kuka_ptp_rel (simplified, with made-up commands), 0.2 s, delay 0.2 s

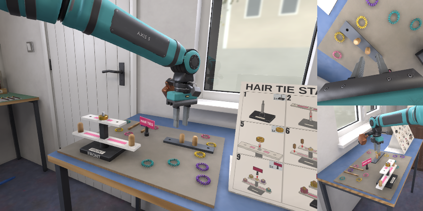R joints 32 17 90 0 73 -87, 702 -403 855, 0 0 -100, -82 58 0, 33. Camera 124 -531 1059, 91 35 -23, 36 -93 3

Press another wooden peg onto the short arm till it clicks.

PTP_REL {A1 0.01, A2 0.01, A3 0.06, A4 0.00, A5 -0.07, A6 -0.01}
